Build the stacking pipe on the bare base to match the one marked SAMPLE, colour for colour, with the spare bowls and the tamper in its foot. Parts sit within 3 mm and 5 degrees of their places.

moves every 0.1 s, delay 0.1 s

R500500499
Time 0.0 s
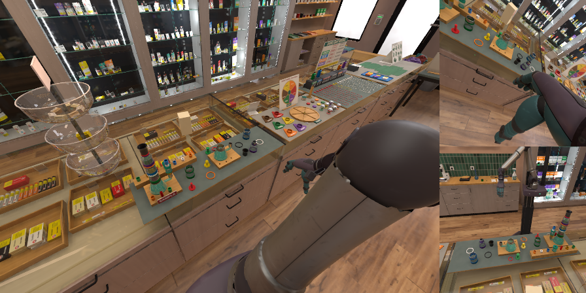C542 R575647361500600500459500591096t515488623i521606624m504606625r487607622l472604602e546540285

B503498502
B512494506
B525488512
R499501504 B537482518
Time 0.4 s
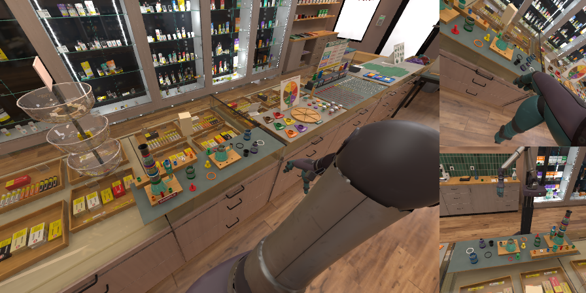C541 R575647361500600500459500591096t515488623i521606624m504606625r487607622l472604602e547540285

B547477523
B553474527
B557472529
B558472529
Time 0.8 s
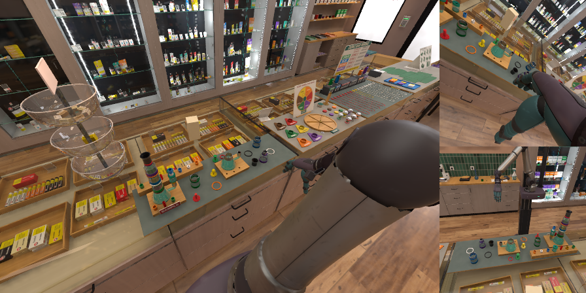C541 R575647361500600500459500591096t515488623i521606624m504606625r487607622l472604602e547540281

B556474528
B550476526
B542479522
B533484517
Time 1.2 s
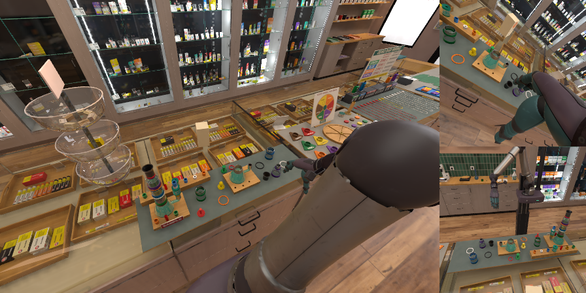C542 R575648361500600500459500591096t515488623i521606624m504606625r487607622l472604602e547540281

B521490510
B509496504
hold
hold
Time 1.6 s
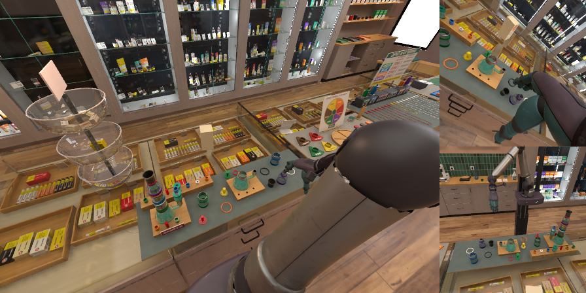C542 R575647360500600500459500591096t515488623i521606624m504606625r487607622l472604602e546540283

hold
hold
hold
hold
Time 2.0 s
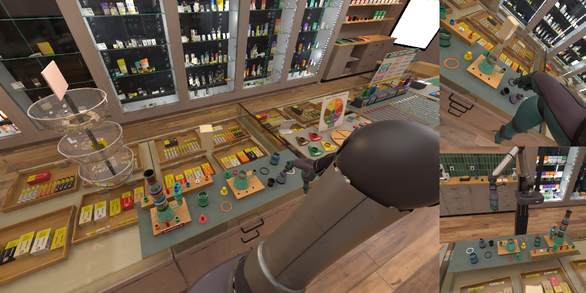C542 R575647361500600500459500591096t515488623i521606624m504606625r487607622l472604602e546540285

hold
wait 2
Ri501500500r500492501l500499501
Ri502500500m501500500r500462496l502480507
Rm502500500r502437471l505448499
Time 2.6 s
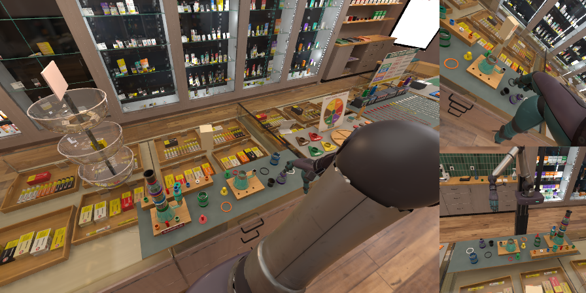C542 R575647361500600500459500591096t515488623i522605624m504606625r487602622l472603603e547540285

Ri502500500m502500500r502445450l507437472
Rr502471451l505457452
Rr501494471
Rl500500480
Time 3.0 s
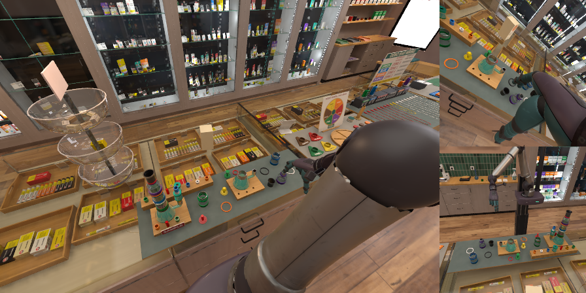C542 R575647361500600500459500591096t515488623i524605624m506606625r489540572l479538571e546540285

Rr501501497
R495498502t500511501i500485501m500488500r500501498
R487495507t500512501
R473491515t500513501i500487500m500488500
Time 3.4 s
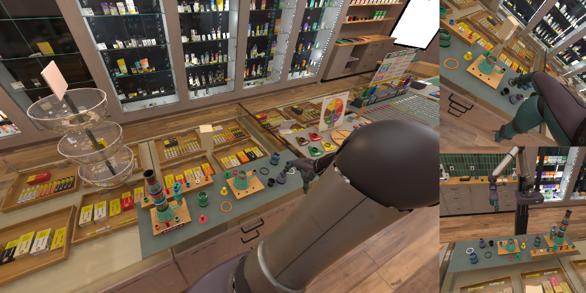C542 R575647361500600500459500591091t515493624i524597626m506600625r490540566l478539560e546540285

R459487522500499500500t500512500i500490500m500488500
R448483528t500513500i500488500m500488500
R441482531t500512500i500488500m500488500
R438481531t500511500i500489500m500488500
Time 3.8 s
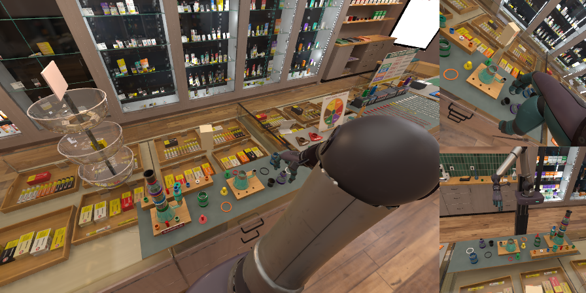C542 R562643369500600500458500591060t515509624i524582626m506585625r490540566l478539560e541539285

R436482531t500511500i500495500m500489500
R436483530500501500500t500508500i500495500m500495500
R435485529t500502500m500496500
R434486527501502500500i500498500m500499500
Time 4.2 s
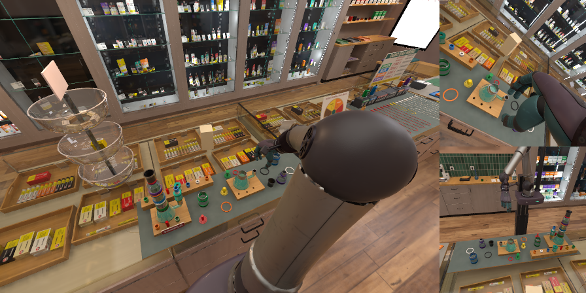C542 R541637379500600499459501591039t515520624i524573626m506574625r490540566l478539560e535537285

R433487526501502500500t500504499i500496499m500495499r500500499l501500499
R432489524501503500500t500500499i500499500m500499500r500499500
R431491522t500505499i500498499m500498499r500500499
R430493519500503501500t500499500i500502500m500501500r500500501
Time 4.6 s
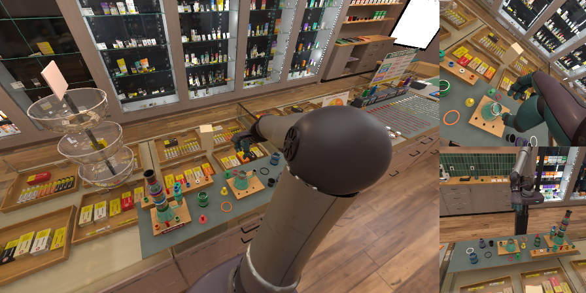C542 R519633388501600500461501592034t515522624i524571625m506571625r490540566l479539559e530537287

R430495517500504501500t500500501
R429497515501505501500
R429499512501505500500
R428502509501505500500
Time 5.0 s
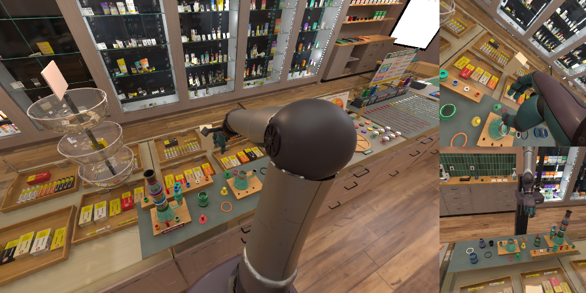C542 R495632394500600499465501594036t515521624i524572625m506572625r490540566l479539559e526538293

R428503506501505500500
R428505502500506500500
R428507499500506500500
R428508496500506501500
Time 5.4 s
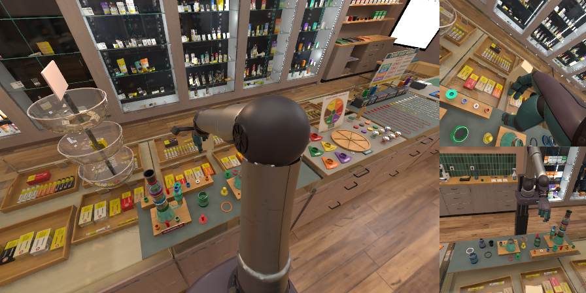C542 R472634396501600499470501595036t515521625i524572625m506572625r490540566l479539559e516540299

R428509493501507501500
R429510489501507500500
R430511486501507500500
R432513482501507500500
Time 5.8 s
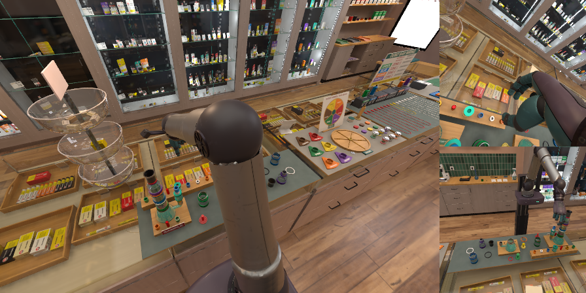C542 R448637394500600499477501597036t515521625i524572625m506572625r490540566l479539559e502543302

R433514479501508501500
R436519476500508500500e455519499
R439524474500508500500e455522499
R444533474500508500500
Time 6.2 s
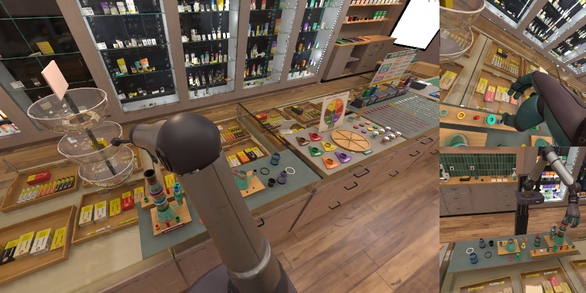C542 R425642387500600500486500599036t515521625i524572625m506572625r490540566l479539559e487548302

R451542475501508500500
R459551477500508501500
R468558480501508501500
R477564484500508501500
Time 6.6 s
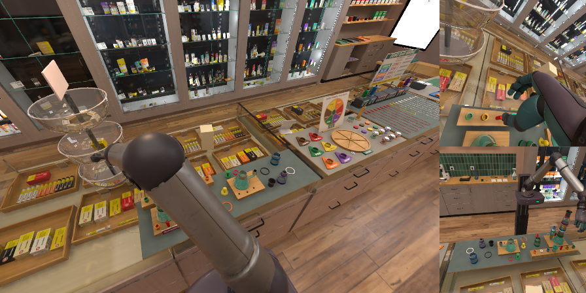C542 R409657379500600500495500600036t515521625i524572625m506572625r490540566l479539559e472557301

R484568488500508500500
R489568491500508500500
R494567494500507500500
R497558496501506500500
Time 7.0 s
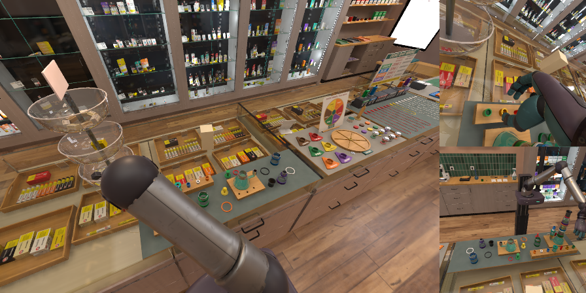C542 R403679375500600499505501600036t515521625i524572625m506572625r490540566l479539559e458570301

R500545497501504500500
R501528498501503501500
R502514499
hold
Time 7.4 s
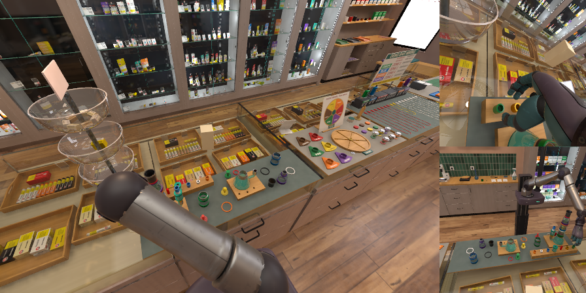C542 R403694375500600500510500600036t515521625i524572625m506572625r490540566l479539559e450582301

R501501500500500500500
hold
hold
R502504499
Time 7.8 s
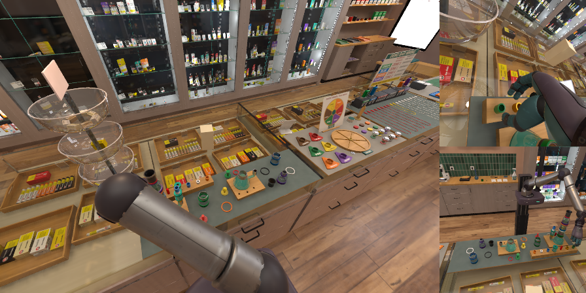C542 R402695375500600500510500600036t515521625i524572625m506572625r490540566l479539559e449583301

R502510499
R502516499e496511506
R502520499e495514506
R502522499e494516505
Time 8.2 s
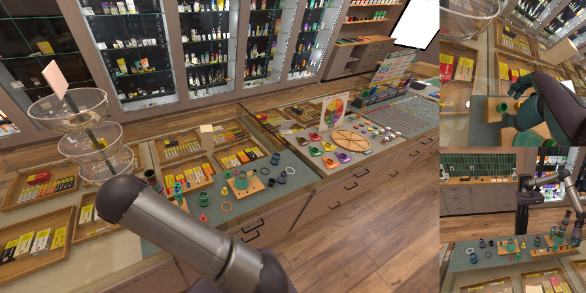C542 R402698375500600500510500600036t515521625i524572625m506572625r490540566l479539559e449585301

R502521499t500506500i500496501m500496501e494516503
R502516499e495513501
R502511500i500496500m500495500e496510501
R502506500t500505500i500493500m500494500e498506501
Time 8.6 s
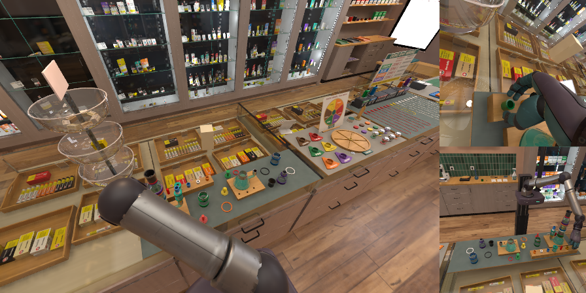C542 R403705374500600500510500600027t515526625i524569626m506568626r490540566l479539559e447589302

Rt500505500m500494500e499504501
Ri500494500m500495500
Rt500505500i500493500m500494500
Rt500499500i500498500m500494500
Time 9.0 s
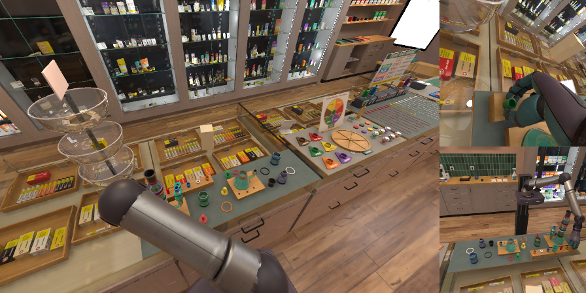C542 R403706375500600500510500600018t515530625i524563626m506562626r490540566l479539559e446591303

Rt500502499i500497499m500499499
Rt501507498i499496498m500499498r500500499
R501499499t501513496i499495498m500498498r500500497l500501498
Rt501511497l501500497
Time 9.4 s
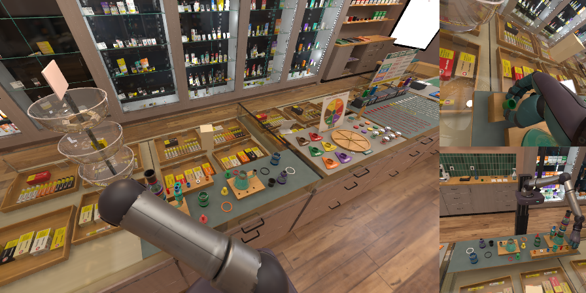C542 R403706375500600500510500600016t515530625i524561626m506560625r490540566l479539559e446591302

Rr500500497
Ri499494498m500496498r500500497l501500497
Rr500500497
R502498499r500500497l500500498
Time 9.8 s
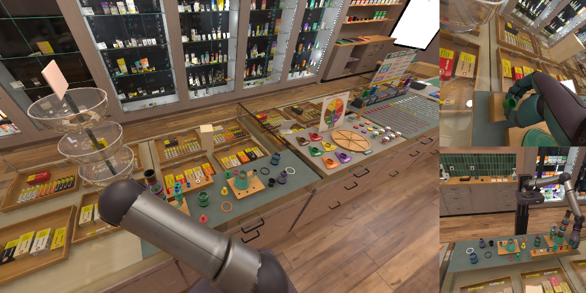C542 R403706375500600500510500600015t515531624i524562626m506560625r490540562l479539556e446591302

R503498499m500496499r500500497l500500498
Rt502510498l500500498
Rr500501497l500501498
hold
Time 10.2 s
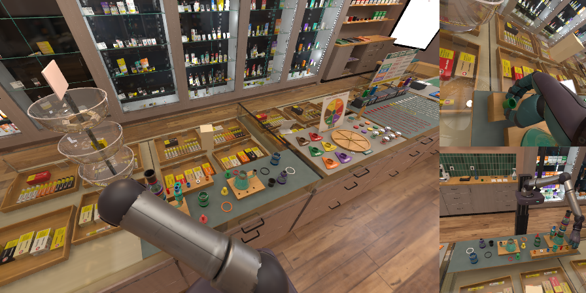C542 R403706374500600500510500600015t515531624i524562625m506560625r490540559l479539553e446590302

hold
R501491499i498493498r500501499l500501499
R501482499
R502470499
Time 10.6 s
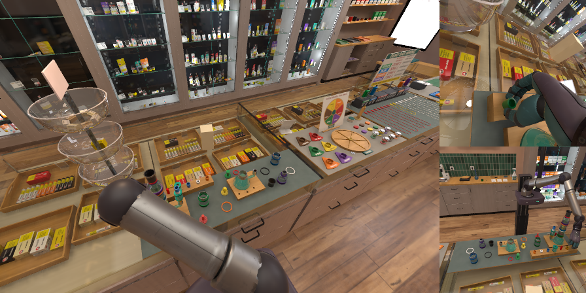C542 R403705374500600500510500600015t515531625i524562626m506560625r490541557l478541552e447590302

R503460500t501510497r499501499l500501499
R504447502
R505437503
R508431505
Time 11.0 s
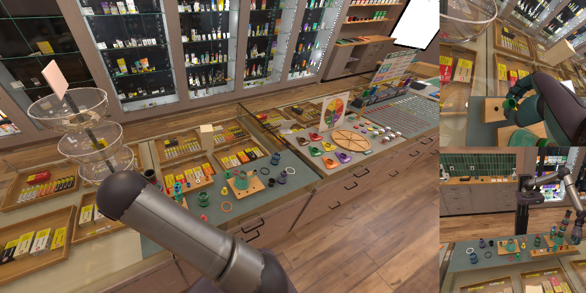C542 R403691375500600500510500600015t515531624i524562626m506560625r490542556l478542551e450582301

R512429508499501500500
R518430513
R524434518
R534443524500501500500
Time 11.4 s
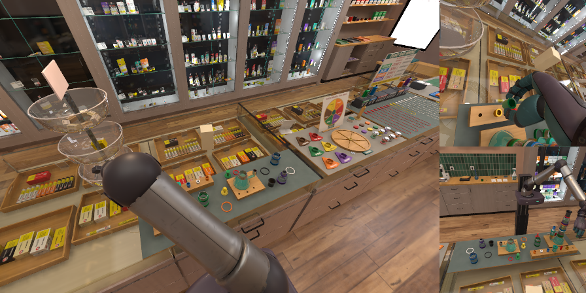C542 R407668378500600500511500599015t515531624i524562626m506560625r490542556l478542551e460568301

R544454530t501509498i499494499m500497499r500501500l500500501
R553470533500502500500
R559483535500502500500
R563495534500502500500
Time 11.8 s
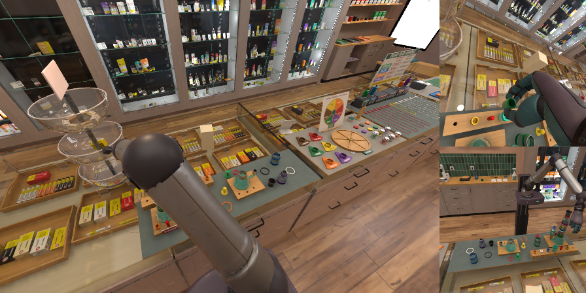C542 R421654388500600500512500599015t515531625i524562626m506560625r490543556l478542551e471558303

R566501532500502500500
R569505527500503500500
R571506523500503500500e526491514
R572507519500503500500
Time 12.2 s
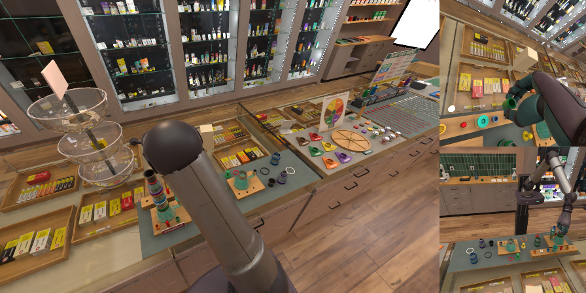C542 R442655398500600499515501599015t515531625i524562626m506560625r490543556l478542551e479555307

R572507515500503500500
R573506512500503500500
R573506508500503500500
R574506505501503500500
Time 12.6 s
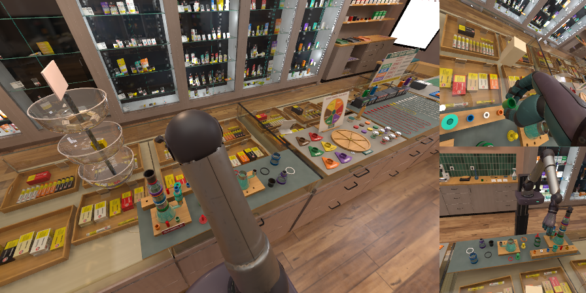C542 R465657404500600499518501598015t515531625i524562626m506560625r490543556l478542551e488552310

R574506503500503500500
R574506500500503500500
R574506498500504500500
R574507496500504500500
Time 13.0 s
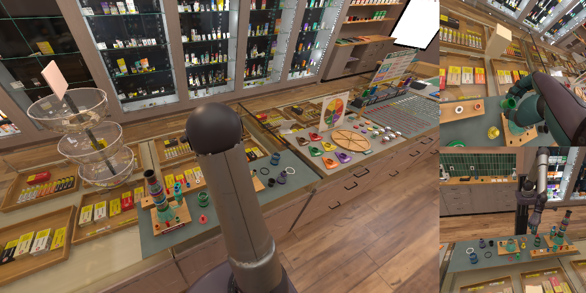C542 R489659405500600499521501598015t515531625i524562626m506560625r490543556l478542551e496549312

R574507494500504500500
R573510493500504500500
R572513491500504500500
R570520491500504500500
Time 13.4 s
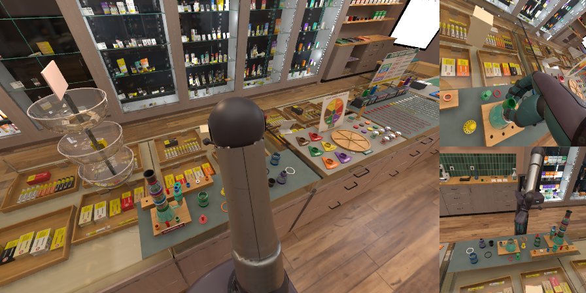C542 R513662403500600499526501597015t515531625i524562626m506560625r490543556l478542551e506547314

R567527490
R561537490500503500500
R554546490500503500500
R544555492501504500500
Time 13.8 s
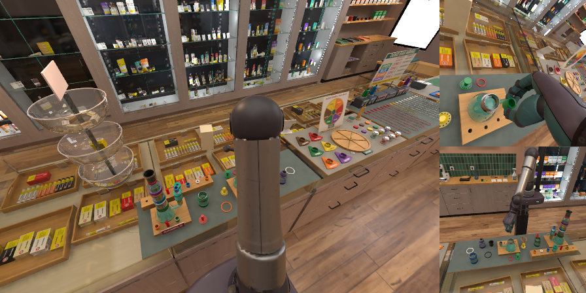C542 R534672401500600499529501596015t515531625i524562626m506560625r490543556l478542551e515550320

R534561493501504499500e487542548
R523563494501504499500t501510497i499493497e479549549
R515561496t501512496i499492497m500496498l501500499e477552545
R508550497500502500500e480545535
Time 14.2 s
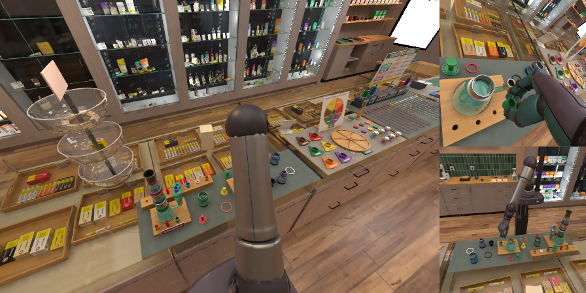C542 R545692399500600499533501594015t515531625i524562626m506560625r490543556l478542551e514562334

R504537497500502500500e485535524
R501521498e490521513
hold
hold
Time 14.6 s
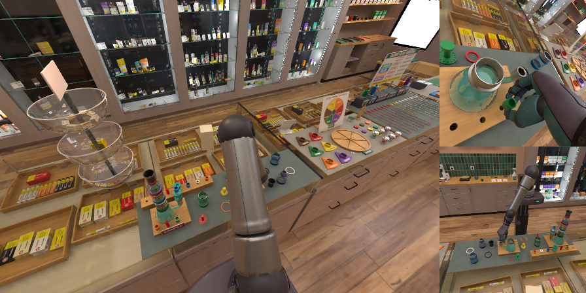C542 R547704398500600499535501594014t515532624i524561626m506560625r490543556l478542551e509574344

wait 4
R500500499
hold
hold
R499501497502500500500
R499502495504500500500
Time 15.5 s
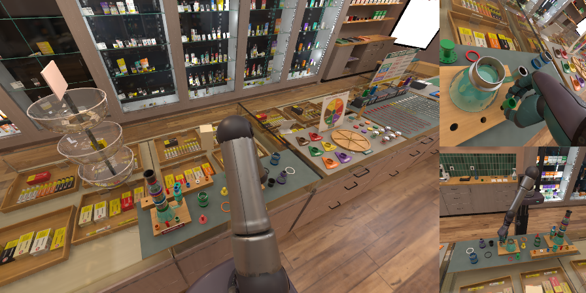C542 R547705398500600499535501594014t515532624i524561626m506560625r490543556l478542551e509575344

R499503495
R500504497
R500505498
R501506499
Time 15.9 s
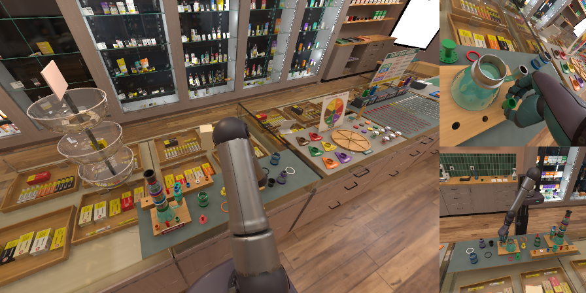C542 R546706398500600503535497594014t515532624i524561626m506560625r490543556l478542551e506577345

R500505499
R500505499t502510498
R500506499t502508498i498494498m500497499
R500506499
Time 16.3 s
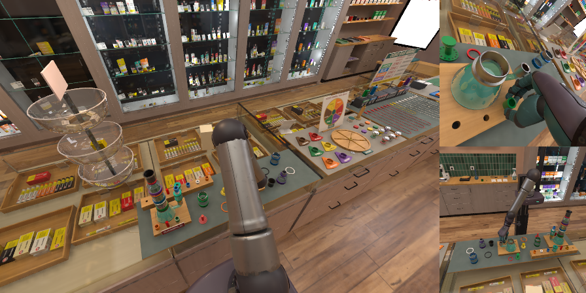C542 R546708397500600503535497594014t515532624i524561626m506560625r490543556l478542551e505579346

R500506499m500498499l500500501
R500504499
hold
R500501499
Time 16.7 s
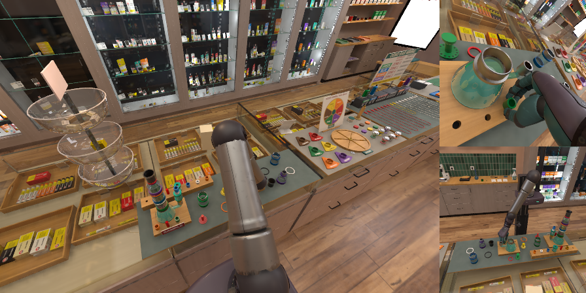C542 R546710397500600503535497594015t515531624i524562626m506560625r490543556l478542551e505581347

Rt502510498i499493498m500496499
Rt502511497i499492498
Rt502512497m500495499l501500500
hold
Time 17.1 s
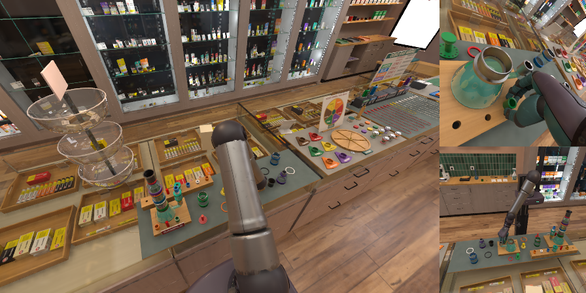C542 R546710398500600503535497594014t515532624i524562626m506560626r490543556l478542551e505581348

Rt501506499i499496499m500498499
Rt501500500i499500500m500500499l499500500
Rt500498500i500502500m500503500
Rt500496500i500504500m500504500
Rt500492499i500509499m500510500r500499502l501499502
Rt500493500m500510500r500498504l501499503
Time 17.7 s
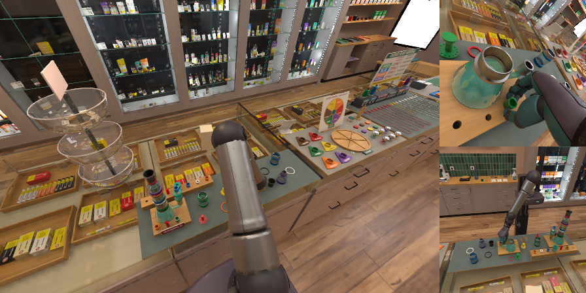C542 R546710397500600503535497594021t515529625i524565626m506564625r490543556l477542551e505582347

Rt500496500i500505500m500506500r500499503l501498505
Ri500501500m500501500r500499506l500500503
R501494499t500498500i500501500m500501500l501499505
R501485499r500499505l501499503
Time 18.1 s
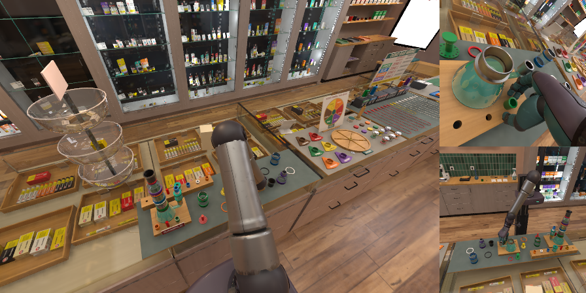C542 R546710397500600503535497594033t515523624i524571625m506571625r490541562l478540556e505582347

R501474497501497500500l501499503
R501465495500491500500r500500502
R500461490500485500500r500500501
R499459486500480500500e534458472
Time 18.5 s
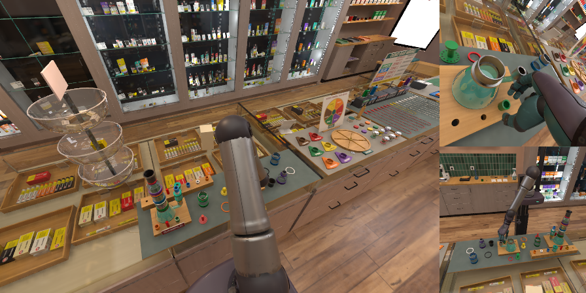C542 R547702397500600503530497595036t514521624i524572625m506573625r490540566l478539559e508575344

R496462482500477500500
R491465480500476500500
R485470481499475500500
R480475482499475500500
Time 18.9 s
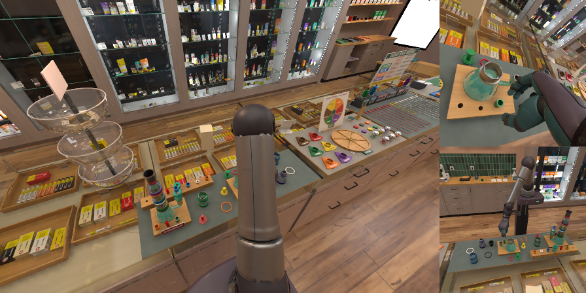C542 R545690391500600503505497600036t515521624i524572625m506573625r490540566l478539559e518562335

R475480486499475500500
R472484490500476500500
R470488494500476500500
R469491496499476500500
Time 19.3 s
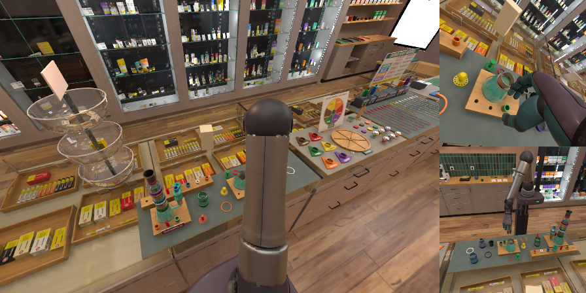C542 R536683388499600502477498597036t515521624i524572625m506573625r490540566l478539559e523555327

R469494500499476500500
R469496502499476500500
R469498505500476501500
R469500506500476501500
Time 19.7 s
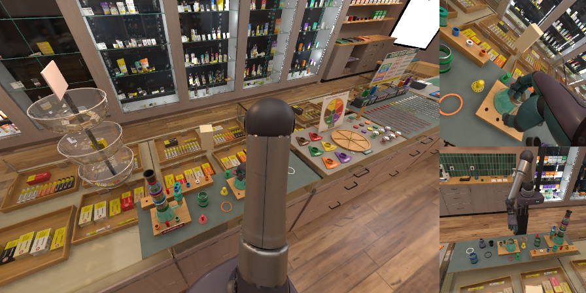C542 R526681388499600501451499587036t515521624i524572625m506573625r490540566l478539559e523553325

R470501508500476500500
R471502509500475500500
R471502510500475500500
R471503511500476500500
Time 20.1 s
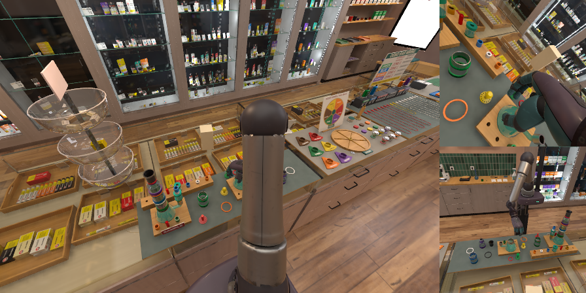C542 R516682391499600501429499570036t515521624i524572625m506573625r490540566l478539559e522556329

R471504511500476500500
R470504512500476500500
R470505513500476500500
R470505514500476499500
